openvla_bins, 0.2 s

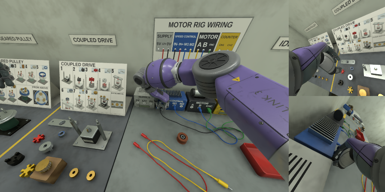R 96 68 577, 0 81 59, 98 12 -16, 4, tips 14 35 124, 28 55 126, 5 54 126, -10 40 62. L -368 -26 247, 0 80 59, 43 53 -73, 23, tips 15 -28 125, 24 -66 125, 6 -66 125, -10 -41 66. Base. Camera 443, 0 -81 -59

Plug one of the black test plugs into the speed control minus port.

129 124 133 128 128 128 0 128 128 127 128 128 128 128 127 127 128 128 127 128 128 128 128 128 128 63 128 128 128 128 128 128 128 128 128 128 128 128 128 128 128
